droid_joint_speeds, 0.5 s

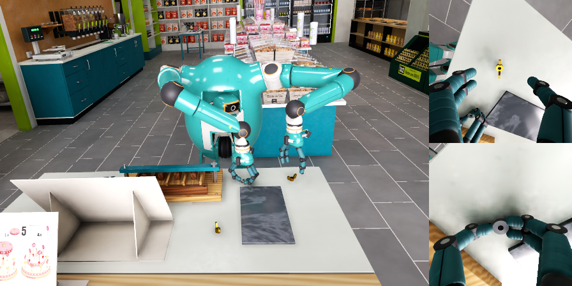R joints 107 15 -105 92 93 -57 38, 354 88 -1, 0 1 -100, 50 87 1, 20, tips 0 -20 129, 12 16 131, -12 16 130. L joints 64 84 -63 129 -98 78 90, 350 289 76, 1 0 -100, 88 47 1, 89, tips 0 57 146, 12 -49 147, -12 -51 147. Torso joints 469. Base. Camera 1518 65 696, -91 -7 -40, -5 100 -5

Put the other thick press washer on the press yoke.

[0.00, 0.00, 0.00, 0.00, 0.00, 0.00, 0.00, 0.98, 0.000, 0.006, -0.004, 0.000, -0.004, -0.003, 0.000, -0.003, -0.003, -0.06, -0.01, -0.03, -0.01, -0.08, -0.05, 0.00, 0.58, 0.000, -0.028, 0.001, 0.000, 0.036, 0.000, 0.000, 0.036, 0.000, 0.000, 0.000, 0.000, 0.000]
